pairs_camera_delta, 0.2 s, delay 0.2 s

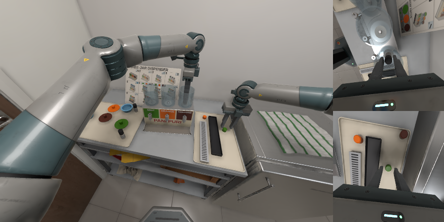R 373 93 688, 0 74 67, 98 13 -15, 41. L 112 -90 633, 0 74 67, 27 -65 71, 34. Base. Head 2 42. Camera 582, 0 -74 -67

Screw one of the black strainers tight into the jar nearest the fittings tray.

R: position x=+0 y=+0 z=+0 | L: position x=+0 y=+0 z=+0 rotation rx=-0.2 ry=-40.2 rz=-37.0 | base forward=+0 left=+0 turn_left=+0.0
